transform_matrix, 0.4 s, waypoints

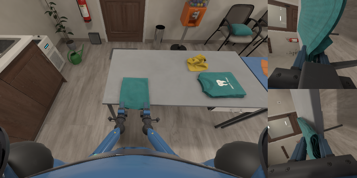R 496 -97 800, 95 -1 -31, -31 1 -95, 34. L 501 94 799, 95 -1 -31, -31 0 -95, 34. Base. Head 0 56. Camera 101 0 1631, 56 0 -83, 0 -100 0
right matrix: -0.014 -0.309 0.951 0.496 -1.000 0.008 -0.013 -0.097 -0.004 -0.951 -0.309 0.800; gripper: 0.034
left matrix: -0.013 -0.310 0.951 0.501 -1.000 0.003 -0.013 0.094 0.001 -0.951 -0.310 0.799; gripper: 0.034
base: 0.000 0.000 0.000
head: 0.000 0.977

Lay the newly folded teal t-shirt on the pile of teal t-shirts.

right matrix: -0.007 -0.314 0.949 0.496 -1.000 0.005 -0.006 -0.097 -0.003 -0.949 -0.314 0.797; gripper: 0.008
left matrix: -0.013 -0.309 0.951 0.501 -1.000 0.002 -0.013 0.094 0.002 -0.951 -0.309 0.796; gripper: 0.024
head: -0.015 0.988
